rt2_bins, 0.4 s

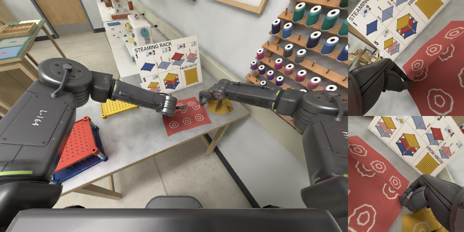R 628 -165 41, -1 0 -100, 93 36 -1, 0, tips 13 34 103, 14 46 104, 6 38 53, -8 36 47, -18 35 43. L 545 47 42, 0 0 -100, -93 -36 0, 0, tips 12 -34 105, 14 -45 106, 6 -37 53, -8 -36 47, -18 -35 42. Base. Head 0 52. Camera 130 -1 564, 61 0 -79, 0 -100 0

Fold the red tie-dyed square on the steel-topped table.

0 128 128 150 128 128 128 255 128 128 128 128 128 128 128 128 128 128 128 128 128 128 128 129 127 150 128 128 129 255 128 128 128 128 128 128 128 128 128 128 128 128 128 128 128 128 128 128 128 128
